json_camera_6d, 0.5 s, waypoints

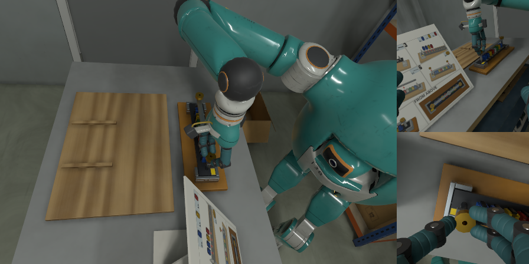R 32 57 589, -16 61 77, -40 -76 52, 14, tips 0 -16 145, 12 15 146, -12 15 146. L 327 245 347, -81 -40 42, 56 -36 75, 126, tips 0 75 145, 12 -74 147, -12 -74 147. Base. Camera 1439, 15 -61 -78
{"right": {"position": [0.032, 0.057, 0.589], "rotation": [-0.905, 0.223, -0.363, -0.395, -0.758, 0.519], "gripper": 0.014, "thumb": [0.000, -0.016, 0.145], "index": [0.012, 0.015, 0.146], "middle": [-0.012, 0.015, 0.146]}, "left": {"position": [0.327, 0.245, 0.347], "rotation": [0.152, -0.842, -0.517, 0.563, -0.356, 0.746], "gripper": 0.126, "thumb": [0.000, 0.075, 0.145], "index": [0.012, -0.074, 0.147], "middle": [-0.012, -0.074, 0.147]}, "base": [0.000, 0.000, 0.000]}

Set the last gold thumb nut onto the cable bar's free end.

{"right": {"position": [0.030, 0.057, 0.590], "rotation": [-0.713, -0.613, 0.340, 0.684, -0.500, 0.531], "gripper": 0.000, "thumb": [0.000, -0.006, 0.141], "index": [0.012, 0.007, 0.144], "middle": [-0.012, 0.007, 0.143]}, "left": {"position": [0.327, 0.244, 0.347], "rotation": [0.152, -0.843, -0.516, 0.563, -0.356, 0.746], "gripper": 0.126, "thumb": [0.000, 0.075, 0.145], "index": [0.012, -0.074, 0.147], "middle": [-0.012, -0.074, 0.147]}, "base": [0.000, 0.000, 0.000]}
